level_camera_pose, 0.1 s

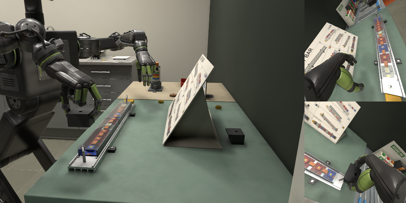R -186 204 613, 1 100 -1, 99 -1 -13, 53, tips 14 12 124, 24 80 125, 6 80 125, -10 43 56, -22 42 51. L -43 223 1120, 0 100 0, -39 0 92, 71, tips 14 -4 124, 24 -90 125, 6 -90 126, -10 -40 66, -21 -39 59. Base. Camera 368, 0 28 96, 100 0 0
R453551403501600499599499487053t500500500i500500500m500500500r500500500l500500500 L489556530500600500461500592071t500500500i500500500m500500500r500500500l500500500 B500500500

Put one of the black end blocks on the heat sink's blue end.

R453558403501600500599499488038t501522497i499490499m500489498 Lr500500499l500500499
